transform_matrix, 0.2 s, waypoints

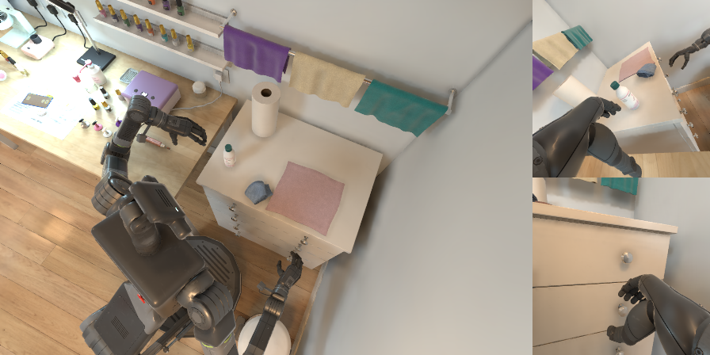R 383 -288 122, 51 53 -68, 86 -25 45, 56, tips 15 11 125, 21 82 125, 4 82 125, -13 84 122, -27 85 109. L 391 279 431, 11 -14 -98, -63 75 -18, 96, tips 15 12 123, 21 -106 124, 4 -106 125, -13 -107 122, -28 -104 102. Base. Camera 148 -302 1397, 33 25 -91, 69 -73 5
right matrix: -0.076 0.857 0.510 0.383 0.810 -0.245 0.533 -0.288 0.582 0.454 -0.675 0.122; gripper: 0.056; thumb: 0.015 0.011 0.125; index: 0.021 0.082 0.125; middle: 0.004 0.082 0.125; ring: -0.013 0.084 0.122; little: -0.027 0.085 0.109
left matrix: -0.765 -0.634 0.113 0.391 -0.644 0.753 -0.136 0.279 0.001 -0.177 -0.984 0.431; gripper: 0.096; thumb: 0.015 0.012 0.123; index: 0.021 -0.106 0.124; middle: 0.004 -0.106 0.125; ring: -0.013 -0.107 0.122; little: -0.028 -0.104 0.102
base: 0.000 0.000 0.000

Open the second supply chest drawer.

right matrix: -0.051 0.773 0.633 0.389 0.789 -0.357 0.500 -0.295 0.612 0.524 -0.591 0.103; thumb: 0.016 0.012 0.125; index: 0.021 0.083 0.125; middle: 0.004 0.083 0.125; ring: -0.013 0.083 0.122
left matrix: -0.765 -0.634 0.112 0.391 -0.644 0.753 -0.137 0.279 0.002 -0.177 -0.984 0.431
